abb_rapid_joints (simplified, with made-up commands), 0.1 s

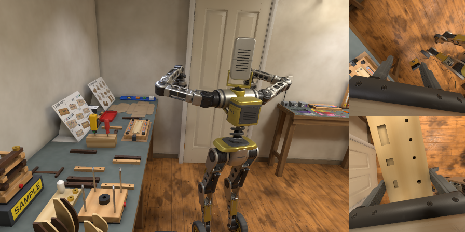R joints 125 69 -103 120 -80 116 142, 338 -348 301, -2 -29 -96, -100 7 0, 100. L joints 105 63 -82 107 106 -100 -15, 412 265 299, 6 -13 -99, -89 -46 0, 64. Torso joints 465. Base. Camera -1146 829 742, 89 -30 -35, -30 -95 5
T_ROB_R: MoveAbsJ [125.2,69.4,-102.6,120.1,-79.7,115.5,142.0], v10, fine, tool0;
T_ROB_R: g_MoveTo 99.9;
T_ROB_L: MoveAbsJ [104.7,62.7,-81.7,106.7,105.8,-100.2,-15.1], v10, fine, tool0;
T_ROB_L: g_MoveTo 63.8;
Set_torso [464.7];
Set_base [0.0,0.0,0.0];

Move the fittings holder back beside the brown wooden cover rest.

T_ROB_R: MoveAbsJ [125.3,69.0,-102.5,119.9,-79.5,115.7,142.1], v400, fine, tool0;
T_ROB_R: g_MoveTo 89.0;
T_ROB_L: MoveAbsJ [104.7,62.9,-81.7,106.8,105.8,-100.1,-15.1], v300, fine, tool0;
Set_base [-35.3,1.7,-5.9];
